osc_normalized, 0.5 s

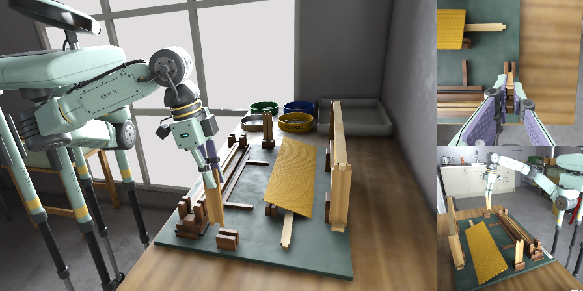R 700 -289 197, 21 0 -98, -1 -100 0, 8. Base. Camera 913 -787 514, -32 85 -41, 94 31 -10

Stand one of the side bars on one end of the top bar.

[-0.458, 0.286, 0.151, 0.000, 0.000, 0.000, 1.00, 0.000, 0.000, 0.000]
